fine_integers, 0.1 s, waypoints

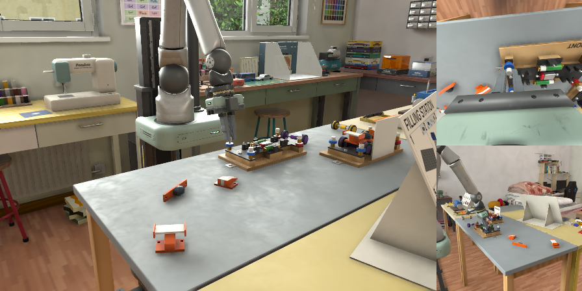R 394 -7 76, 26 0 -97, -1 100 0, 13. Camera 1189 -623 373, -77 56 -31, 58 81 0
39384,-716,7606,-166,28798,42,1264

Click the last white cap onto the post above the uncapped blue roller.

39413,-712,6977,-157,28792,43,8
